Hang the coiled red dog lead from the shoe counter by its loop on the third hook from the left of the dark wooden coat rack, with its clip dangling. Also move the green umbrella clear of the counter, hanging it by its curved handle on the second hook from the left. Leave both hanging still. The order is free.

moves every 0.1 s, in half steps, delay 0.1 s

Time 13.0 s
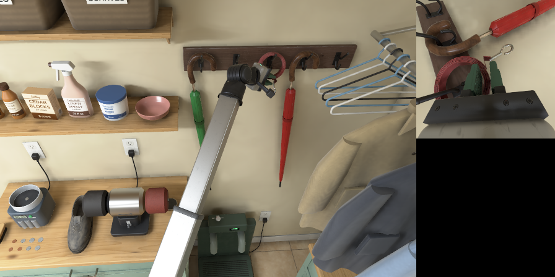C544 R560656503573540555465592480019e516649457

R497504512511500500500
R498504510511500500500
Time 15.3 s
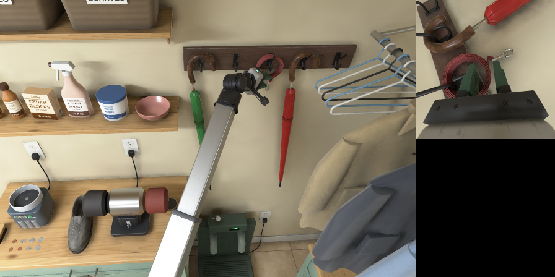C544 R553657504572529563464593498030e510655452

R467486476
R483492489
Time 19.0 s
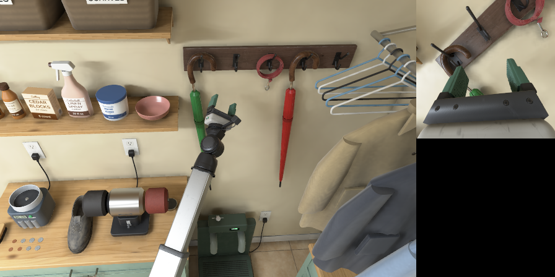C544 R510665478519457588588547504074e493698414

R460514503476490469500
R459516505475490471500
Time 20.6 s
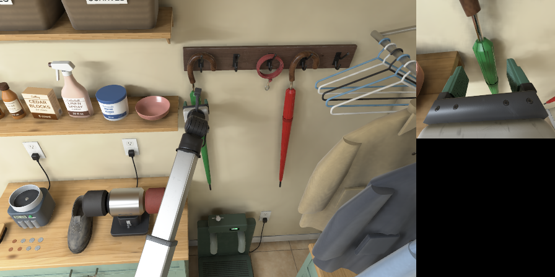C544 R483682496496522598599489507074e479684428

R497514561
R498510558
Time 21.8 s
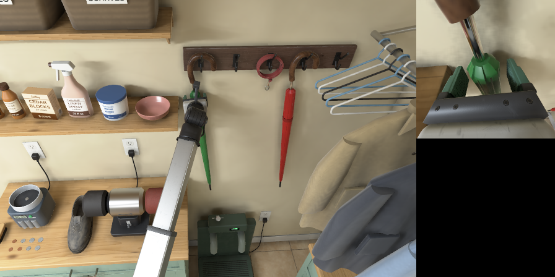C544 R482685510496522597599489507069e479687442

R499498502500500500460
R499498502500500500490
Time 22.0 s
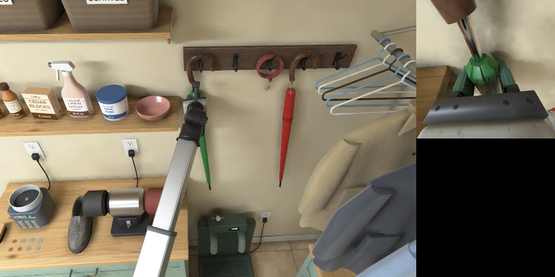C544 R482685510496522597599489507046e479687442

R499498502498500499490
R500496500498500499490
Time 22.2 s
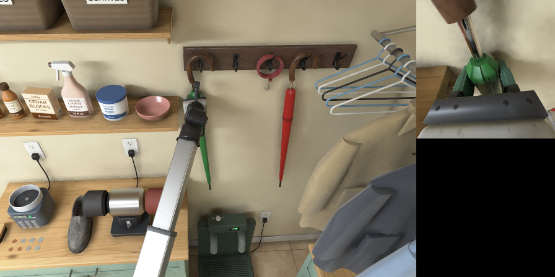C544 R482685510496522598599489507046e479687442

R500482496
R500466489
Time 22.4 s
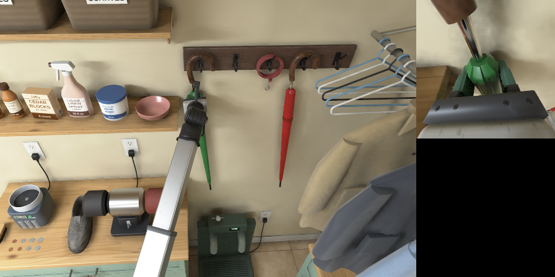C544 R482685510496522597599488507046e479686441

R501452477
R502448464
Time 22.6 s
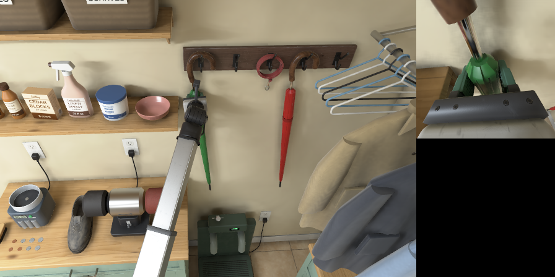C544 R483682509496523597599489507046e479682440

R501452444503500499500
R505460431
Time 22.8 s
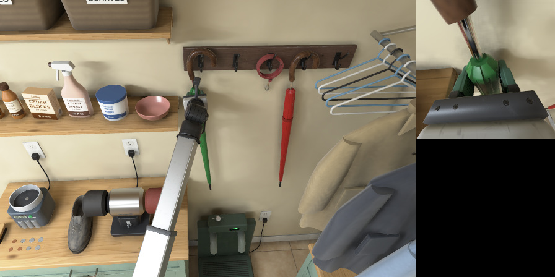C544 R483677505496523597599489507046e480678435

R515472422
R530476426
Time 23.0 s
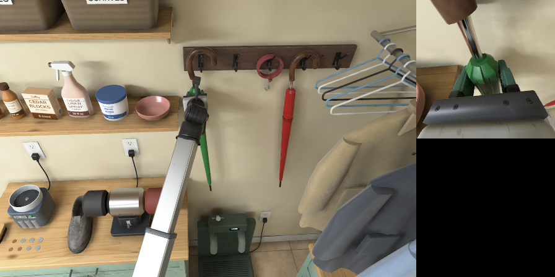C544 R484674498496522597599489507046e481676428

R562484449
R590492481
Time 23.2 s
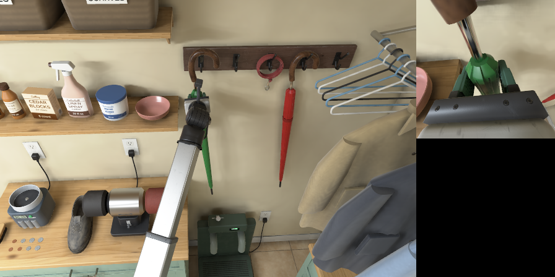C544 R488672490496522597599489507046e485674422

R606496500
R604496505
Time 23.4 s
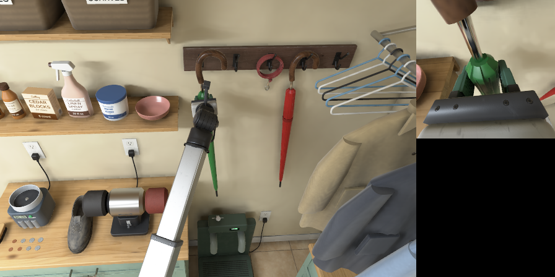C544 R498672489496522598599489507046e495674422

R593496505
R578496506
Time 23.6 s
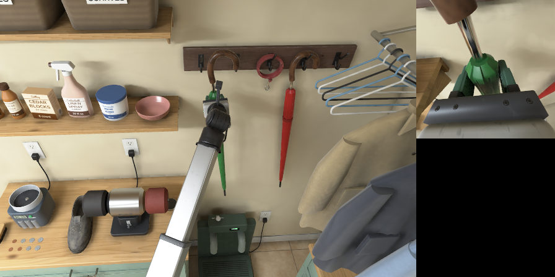C544 R508672490496522597599489507046e504674423

R555496503
R537496500
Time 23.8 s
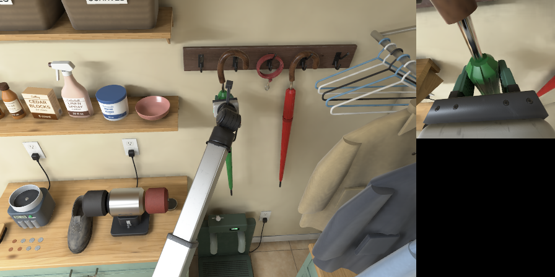C544 R515672491496522597599489507046e510674424

R518496499
hold
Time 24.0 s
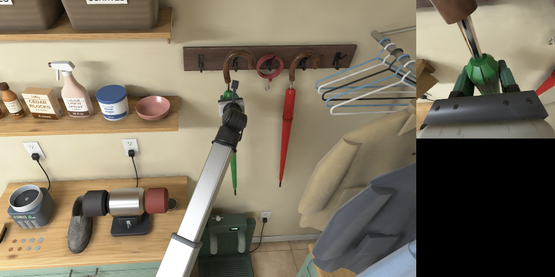C544 R519672491496522597599489507046e512674424

R497496501
hold
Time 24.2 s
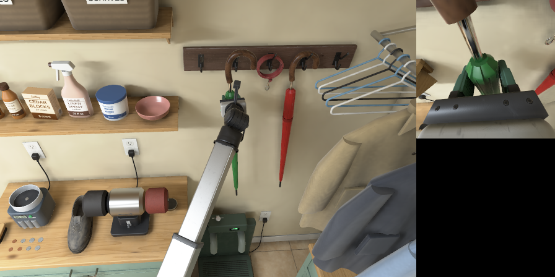C544 R519672491496522597599489507046e513674424

hold
R495498517
R496500537
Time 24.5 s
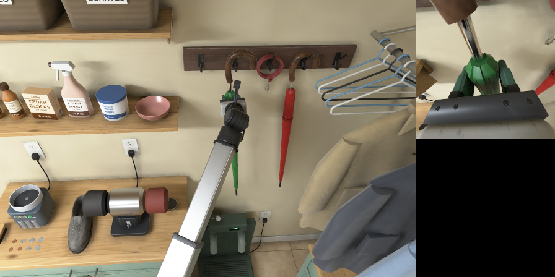C544 R519672491496522597599489507046e512674425

R496504557
R495508565
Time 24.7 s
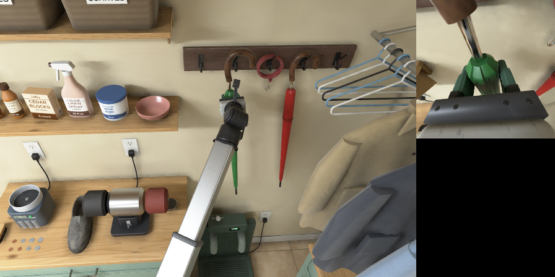C544 R519672495496522597599489507046e512675430

R495516565
R496524559
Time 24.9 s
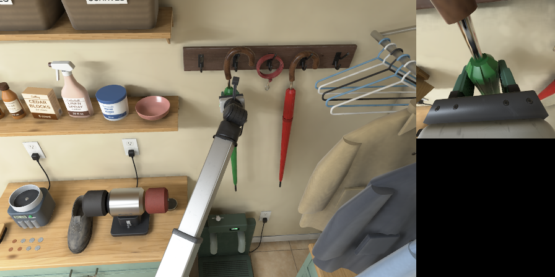C544 R518674502496522598599489507046e512676436

R496528546
R496532537
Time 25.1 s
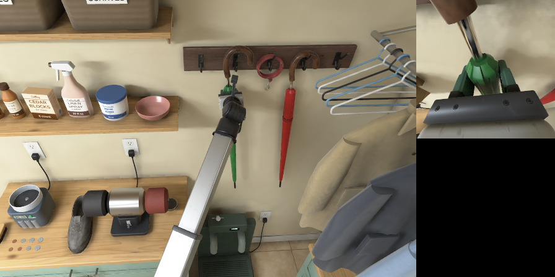C544 R518677508496522598599489507046e512679441

R497532524
R497528514
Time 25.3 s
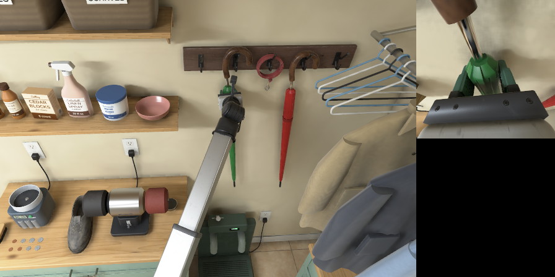C544 R518680512496522598599489507046e512682444

R498520506
R497516503
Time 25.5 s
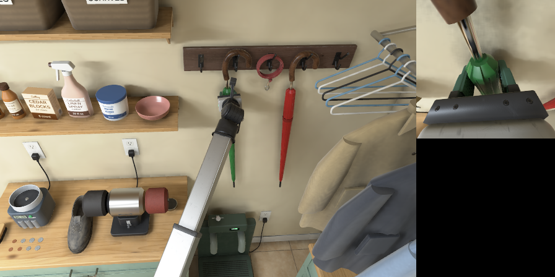C544 R518683513496522598599489507046e512685445

R497510501
hold
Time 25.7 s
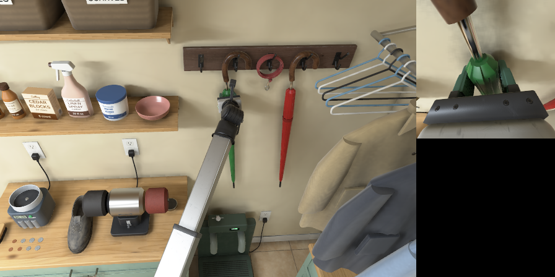C544 R518685513496522598599489507046e511686445

hold
hold
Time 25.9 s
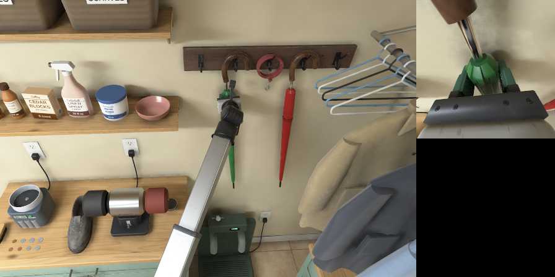C544 R518685513496522597599489507046e511686445

R497500501500500500528
hold
hold
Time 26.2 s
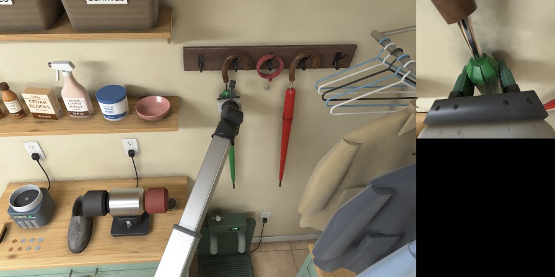C544 R518685513496522598599489507051e511686445

R500498500
hold
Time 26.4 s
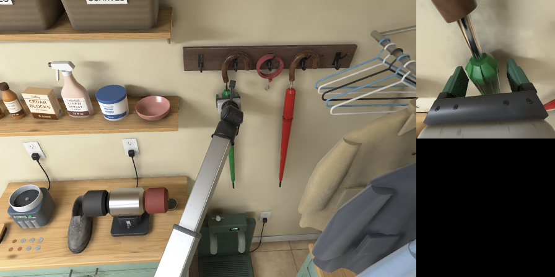C544 R518686513496522597599489507074e511686445

hold
R497496492
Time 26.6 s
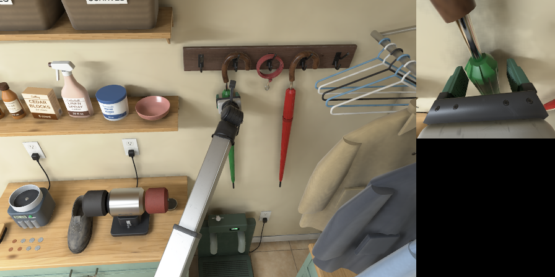C544 R518686513496522597599489507074e512686445

R498494480
R499490461
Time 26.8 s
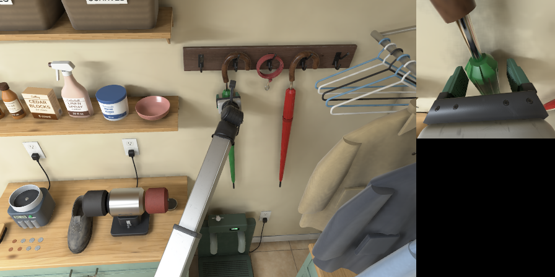C544 R518685512496522597599489507074e511686443

R500486446
R499484433
